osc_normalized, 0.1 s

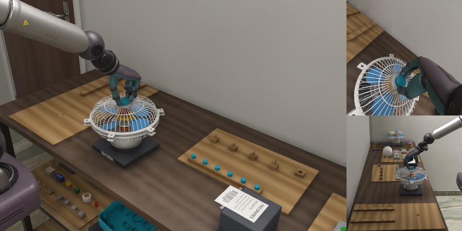R 496 -39 193, 2 -2 -100, 100 -8 2, 26, tips 14 22 124, 24 64 126, 6 63 125, -11 43 56, -22 42 51. Base. Camera -213 -782 751, 68 52 -52, 63 -78 3

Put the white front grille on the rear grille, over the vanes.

[0.000, -0.001, -0.007, 0.000, 0.000, 0.000, 0.77, 0.000, 0.000, 0.000, 0.000, 0.000, 0.000, 0.000, 0.000, 0.000, 0.000, 0.000, 0.000, 0.000, 0.000, 0.000, 0.000, 0.000, 0.000]
